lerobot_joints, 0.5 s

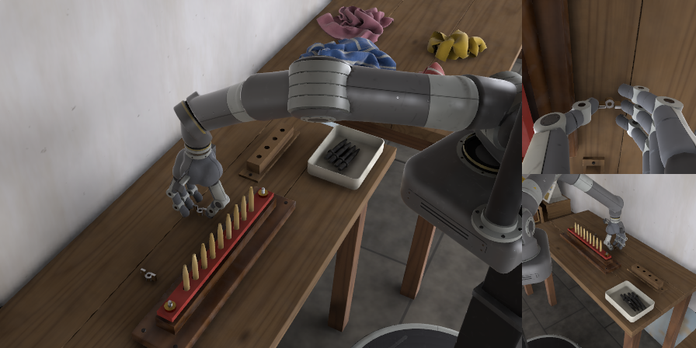R joints -68 71 -48 84 46 60 -38, 560 383 864, 3 1 -100, 92 38 3, 37, tips 0 -30 175, 30 24 177, 0 31 179, -30 25 177. Torso joints 878. Base. Camera -414 982 1965, 58 -47 -66, -62 -78 1
{"j1.pos": -68.0, "j2.pos": 71.4, "j3.pos": -47.6, "j4.pos": 83.8, "j5.pos": 46.0, "j6.pos": 60.2, "j7.pos": -38.1, "grip.pos": 24, "thumb_x.pos": 0.0, "thumb_y.pos": -29.8, "thumb_z.pos": 175.2, "index_x.pos": 30.3, "index_y.pos": 23.9, "index_z.pos": 176.8, "middle_x.pos": 0.0, "middle_y.pos": 30.7, "middle_z.pos": 178.7, "ring_x.pos": -30.3, "ring_y.pos": 24.6, "ring_z.pos": 176.8, "t1.pos": 878.4, "forward.pos": 0.0, "left.pos": 0.0, "turn_left.pos": 0.0}

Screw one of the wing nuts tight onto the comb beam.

{"j1.pos": -70.6, "j2.pos": 60.5, "j3.pos": -52.3, "j4.pos": 93.7, "j5.pos": 40.3, "j6.pos": 63.5, "j7.pos": -42.7, "grip.pos": 15, "thumb_x.pos": 0.0, "thumb_y.pos": -23.7, "thumb_z.pos": 173.7, "index_x.pos": 30.3, "index_y.pos": 24.0, "index_z.pos": 176.8, "middle_x.pos": 0.0, "middle_y.pos": 22.3, "middle_z.pos": 176.6, "ring_x.pos": -30.3, "ring_y.pos": 24.7, "ring_z.pos": 176.7, "t1.pos": 877.6, "forward.pos": -0.1, "left.pos": 0.0, "turn_left.pos": 0.0}
